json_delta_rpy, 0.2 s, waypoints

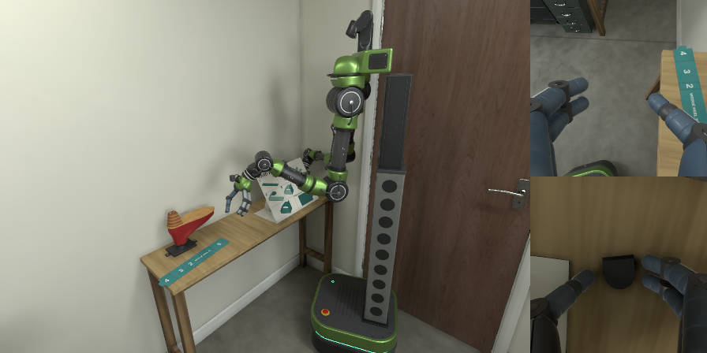R 438 -421 26, 18 -6 -98, -15 -99 4, 50, tips 0 -34 145, 12 33 147, -12 33 147. L 467 511 299, 11 66 -74, 93 -33 -16, 64, tips 0 41 146, 12 -40 146, -12 -40 147. Base. Camera -62 1404 830, 37 -86 -36, -93 -37 -6

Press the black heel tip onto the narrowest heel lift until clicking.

{"right": {"position": {"x": 0.2, "y": 0.0, "z": -6.0}, "rotation": {"roll": 3.0, "pitch": 9.7, "yaw": -0.3}, "thumb": {"thumb_x": 0.0, "thumb_y": 0.5, "thumb_z": 0.0}, "index": {"index_x": 0.0, "index_y": 0.3, "index_z": 0.1}, "middle": {"middle_x": 0.0, "middle_y": -0.1, "middle_z": -0.5}}, "left": {"position": {"x": -0.2, "y": 0.0, "z": 0.0}, "thumb": {"thumb_x": 0.0, "thumb_y": 0.5, "thumb_z": -0.4}, "index": {"index_x": 0.0, "index_y": -0.1, "index_z": -0.1}, "middle": {"middle_x": 0.0, "middle_y": -1.0, "middle_z": 0.0}}, "base": {"forward": 0.0, "left": -0.1, "turn_left": 0.0}}
